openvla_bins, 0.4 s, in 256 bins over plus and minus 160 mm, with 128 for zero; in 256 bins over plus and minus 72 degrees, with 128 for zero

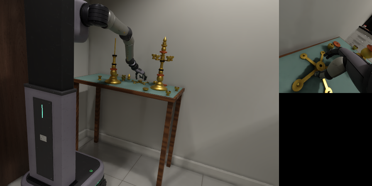R 8 -125 1619, -6 79 61, 99 10 -3, 56, tips 13 7 104, 20 75 106, 5 76 105, -8 34 55. Base. Camera 1089, 10 -96 -25

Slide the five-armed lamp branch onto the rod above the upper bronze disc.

126 137 131 128 128 128 108 128 134 128 128 119 128 128 122 128 128 128 129 128 128 128
